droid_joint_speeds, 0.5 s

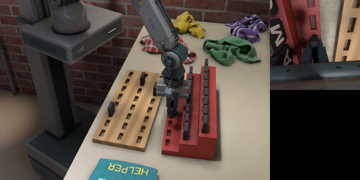R joints 16 55 12 95 -19 32 -107, 597 -64 52, 0 0 -100, -91 -42 0, 11. Torso joints 574. Base. Camera 1021 -840 821, -48 63 -61, 81 59 -3

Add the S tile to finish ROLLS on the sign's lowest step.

[0.00, -0.01, 0.00, 0.00, 0.00, 0.01, 0.00, 0.73, 0.000, 0.000, 0.000, 0.000]
